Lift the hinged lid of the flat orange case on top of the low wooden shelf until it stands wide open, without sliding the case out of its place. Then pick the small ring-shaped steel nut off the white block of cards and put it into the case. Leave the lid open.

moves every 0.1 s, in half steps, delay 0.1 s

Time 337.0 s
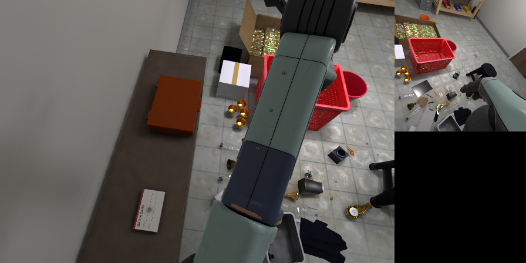C561 R559598337488599504586509550096t515488623i521606624m504606625r487607622l472604602e513583237

hold
Rm500498500
Ri498500500m500481499r500489501l500498501
Ri496500500m500456485r500458494l502476507
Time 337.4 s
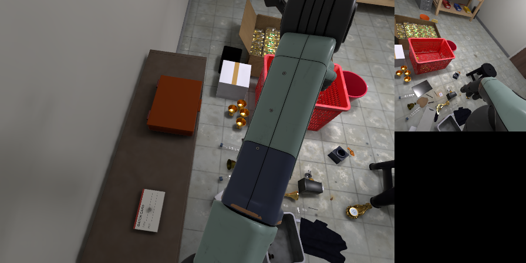C561 R559598337488599504586509550096t515488623i521606624m504604625r487606622l472604602e513583237

Ri495500500m502446462r502437467l506446496
Rm502461457r503451448l507440468
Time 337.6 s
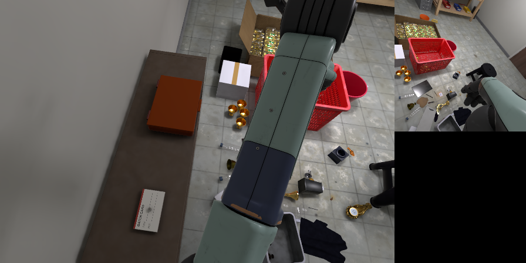C561 R559598337488599504586509550085t515488623i518605624m504570616r487575619l473587608e513583237

Ri498500500m502484471r502479458l505464455
Rl501490466
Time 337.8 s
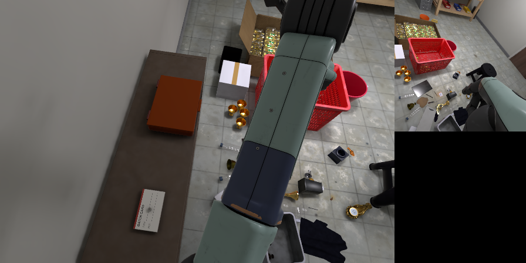C561 R559598337488599504586509549072t515488623i516604624m506545584r490540579l478540585e513583237

Rm500499494l500501485
Rt500501500i500499500m500500495r500501495
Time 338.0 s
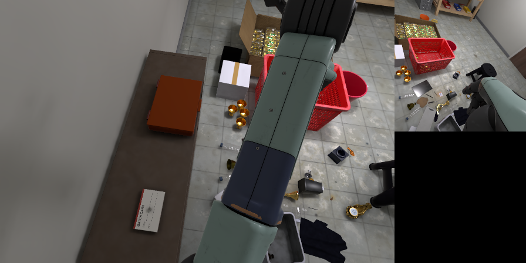C561 R559598337488599504586509549071t515488623i515605624m506544579r490539570l479538564e513583237

R498506504502496499500t500512501i500489501r500501496l500501497
R496514509504492500500t500515501i500487501
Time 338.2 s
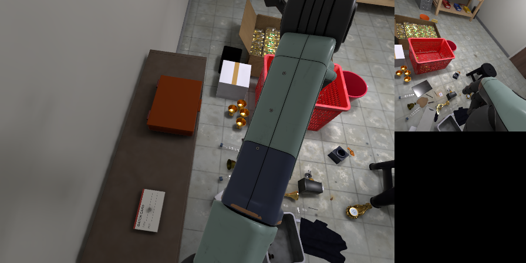C561 R559598337488599504586509550069t515489623i515604624m506544575r490540568l478539561e513583237

R494528520507482500500t500513498i500485494
R490540530512474500500t500511492i500486486l501500500
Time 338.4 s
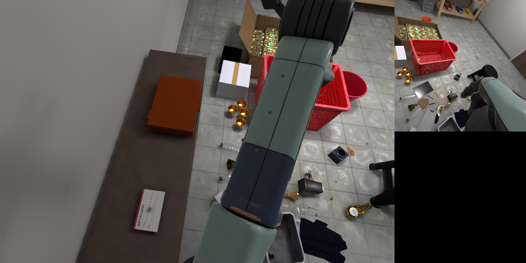C561 R558600338488599505585508552052t515501624i515593625m506544574r490540566l478539560e512583236

R486552539513466499500t500512484i500489484
R482558544517462497500t501511493i500497501r500500499
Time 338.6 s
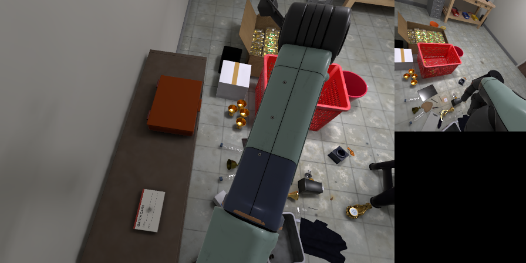C561 R558603341487599507580506560039t516508619i515581615m506544574r490540566l479539560e513583234

R481562546518460499500t500513496i501490498m500500497r500500497l500500498
R478562546518460499500t500501497i500499498m501500500r500501500l500499500
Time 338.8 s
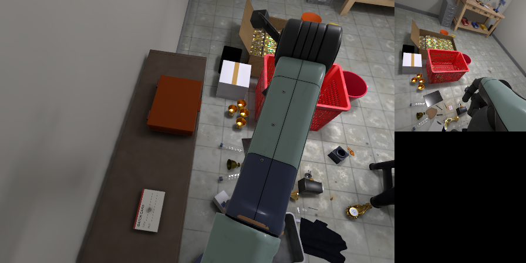C561 R556609346487599510572503569031t516516613i515580615m506544574r490540566l479539560e513582232

R480564545519460500500t500505496i501493494m500500499r500500499l500500499
R479564543520460498500t501512496i502489496m500500497r500500497l500501498
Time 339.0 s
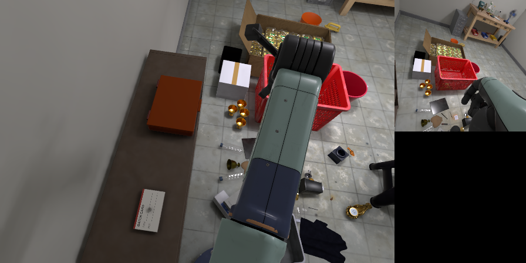C561 R554614350485598513563499578025t516519611i516575611m507544573r490540565l479539559e515580230

R479564543521458499500t500496497i500503497m500500501r500500501l500500501
R477562544518458499500t500492498
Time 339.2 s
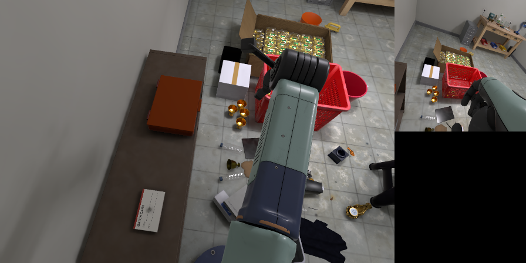C561 R552620354484597517553494585015t516526609i517568608m506544571r490540563l478540557e518577229

R479562543519458500500m500500503r500500502l500500502
R479562543518460499500r500500501
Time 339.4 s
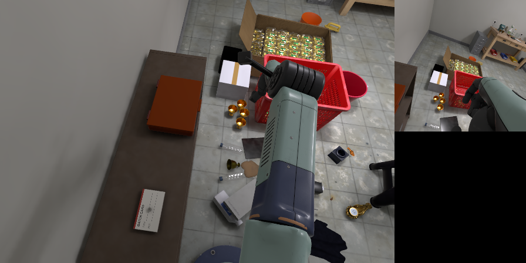C561 R550626358482596519541489591027t516517607i516576607m506544574r490540566l478539560e524574229

R480562540521460499500i500501500
R477562539521460499500
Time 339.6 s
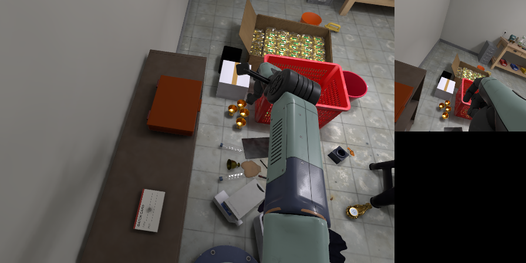C561 R548631362479595522529484594030t516516607i516578607m506544574r490540566l478539560e531571231

R478560537521458499500e580482548
R478560537518458499500e554496559
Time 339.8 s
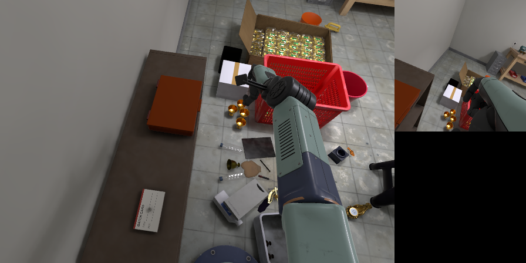C561 R546637365476594525517479596030t516516607i516578607m506544574r490540566l478539560e539568234

R479560538518458499500e524512567
R479562538519460500500e497524576
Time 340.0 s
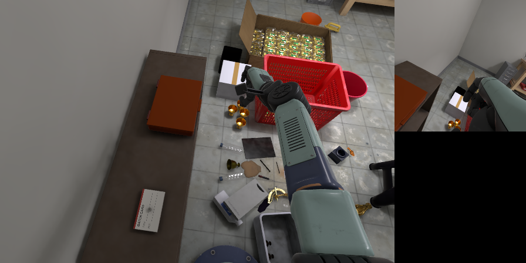C561 R543642369474593526504474596030t516516607i516578607m506544574r490540566l478539560e544567239

R479562538519460500500e472540582
R480560537521460499500e452552587
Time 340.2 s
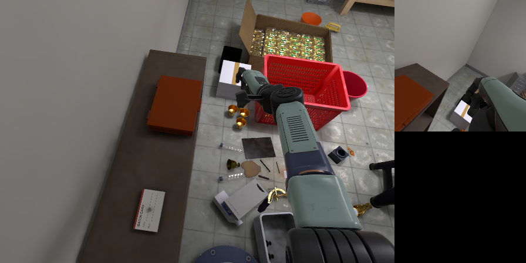C561 R541648372470591528492469595030t516516607i516578607m506544574r490540566l478539560e544569246

R480560537521458499500e445566591
R478562534519458500500e443576595
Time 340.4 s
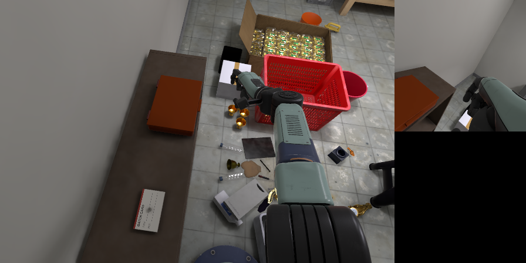C561 R539653375467590529480463591030t516516607i516578607m506544574r490540566l478539560e541573253

R477564532519458500500e447586595
R474562530519458500500e450594591
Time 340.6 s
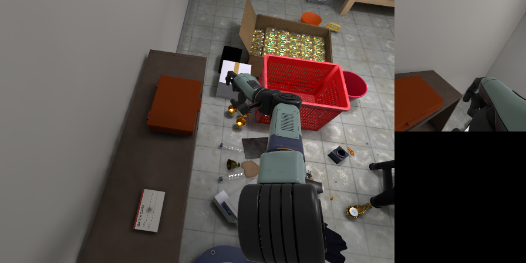C561 R537659378464588530468458585030t516516607i516578607m506544574r490540566l478539560e535580262

R473562528519460500500e457600587
R472562526516460500500e461604582
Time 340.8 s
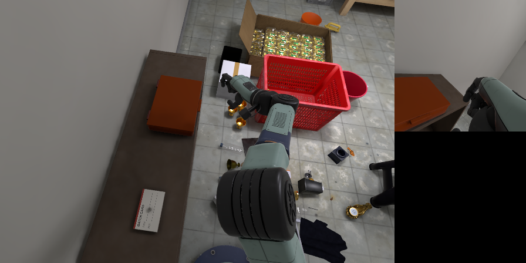C561 R534664381460587530458454578030t516516607i516578607m506544574r490540566l478539560e531588270

R468562524516460500500e476598573
R464562522518458499500e489590567
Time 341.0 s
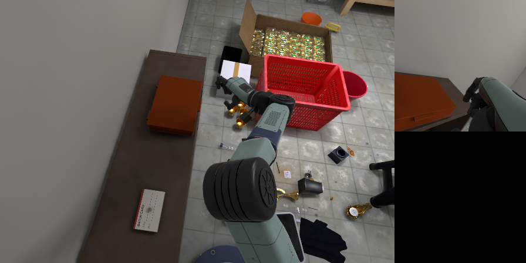C561 R532670383457585529448450569030t516516607i516578607m506544574r490540566l478539560e527597277

R462560518519458500500e494592560
R458560516519458500500e498588555
